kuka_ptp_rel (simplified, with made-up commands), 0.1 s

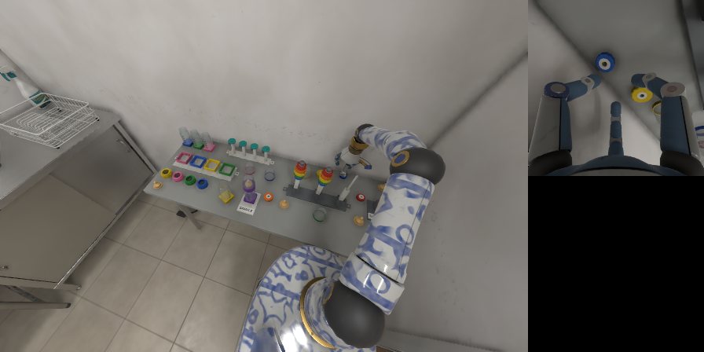R joints 17 60 26 67 -29 52 -102, 681 -31 889, 13 0 -99, -42 91 -6, 51, tips 0 -33 147, 29 17 146, -29 17 147. Torso joints 577. Base. Camera 10 174 1593, 56 19 -80, 32 -95 0

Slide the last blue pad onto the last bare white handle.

PTP_REL {A1 0.51, A2 1.90, A3 0.37, A4 -2.33, A5 -0.31, A6 0.44, A7 -2.83}
GRIP(50.9)
